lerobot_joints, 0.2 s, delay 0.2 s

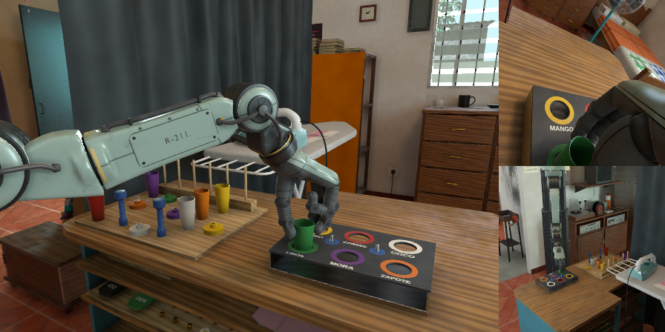R joints 2 3 102 3 -68 -3, 605 15 87, 1 2 -100, 100 2 1, 34, tips 19 28 148, 30 80 150, 8 81 150, -13 50 71. Torso joints 710. Base. Camera 251 -484 349, 42 87 -23, 90 -44 -1
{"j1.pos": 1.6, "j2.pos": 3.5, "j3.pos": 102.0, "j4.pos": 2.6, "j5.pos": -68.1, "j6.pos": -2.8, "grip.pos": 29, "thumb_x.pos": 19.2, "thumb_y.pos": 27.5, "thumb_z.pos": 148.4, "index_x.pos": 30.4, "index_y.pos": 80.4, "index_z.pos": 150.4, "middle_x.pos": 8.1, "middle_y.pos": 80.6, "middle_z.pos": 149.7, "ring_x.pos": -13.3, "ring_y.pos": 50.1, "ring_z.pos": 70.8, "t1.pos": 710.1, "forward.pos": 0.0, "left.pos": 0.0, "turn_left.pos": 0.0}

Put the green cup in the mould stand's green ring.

{"j1.pos": 1.6, "j2.pos": 3.1, "j3.pos": 101.0, "j4.pos": 2.6, "j5.pos": -66.7, "j6.pos": -2.8, "grip.pos": 16, "thumb_x.pos": 20.3, "thumb_y.pos": 32.7, "thumb_z.pos": 147.6, "index_x.pos": 30.1, "index_y.pos": 76.8, "index_z.pos": 149.3, "middle_x.pos": 8.1, "middle_y.pos": 78.6, "middle_z.pos": 148.9, "ring_x.pos": -13.3, "ring_y.pos": 50.1, "ring_z.pos": 70.9, "t1.pos": 710.1, "forward.pos": 0.0, "left.pos": 0.0, "turn_left.pos": 0.0}
